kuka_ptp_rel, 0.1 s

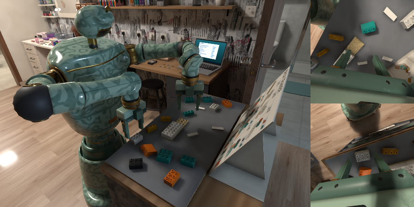R joints 122 31 -104 122 -107 94 -114, 416 -99 61, -1 -1 -100, 11 99 -1, 66. L joints 111 28 -88 92 136 -117 42, 546 121 100, 0 0 -100, 88 47 0, 66. Torso joints 207. Base. Camera 856 -522 544, -52 68 -51, 81 59 -5

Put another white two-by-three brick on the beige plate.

R: PTP_REL {A1 0.04, A2 0.05, A3 0.02, A4 0.10, A5 0.00, A6 0.02, A7 0.05}
L: PTP_REL {A1 0.58, A2 1.47, A3 -0.65, A4 -0.51, A5 0.22, A6 0.26, A7 1.82}
